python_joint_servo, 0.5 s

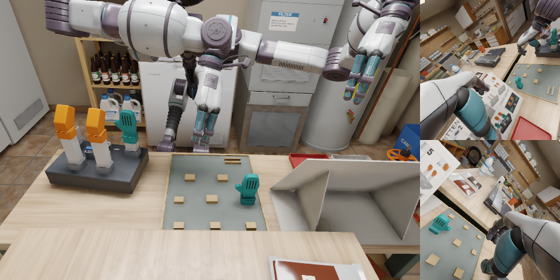R joints 145 9 -94 97 -111 93 -102, 726 173 220, 5 -23 -97, 100 9 2, 50, tips 21 23 153, 34 93 155, 9 93 155. L joints 96 80 -18 97 96 -96 -9, 621 574 354, 0 0 -100, -91 42 0, 119, tips 22 14 152, 30 -130 154, 6 -130 154. Torso joints 290. Base. Camera 1287 248 608, -80 -7 -59, -12 99 5
right.servo_j([2.537, 0.150, -1.647, 1.698, -1.933, 1.618, -1.782])
right.gripper.move(0.050)
right.move_thumb(0.021, 0.023, 0.153)
right.move_index(0.034, 0.093, 0.155)
right.move_middle(0.009, 0.093, 0.155)
left.servo_j([1.675, 1.389, -0.319, 1.686, 1.669, -1.675, -0.150])
left.gripper.move(0.119)
left.move_thumb(0.022, 0.014, 0.152)
left.move_index(0.030, -0.130, 0.154)
left.move_middle(0.006, -0.130, 0.154)
torso.move(0.290)
base.move(0.000, 0.000, 0.000)

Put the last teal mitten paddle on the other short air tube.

right.servo_j([2.444, -0.103, -1.637, 1.396, -2.023, 1.590, -1.870])
right.move_middle(0.009, 0.093, 0.154)
left.servo_j([1.671, 1.390, -0.318, 1.687, 1.671, -1.670, -0.151])
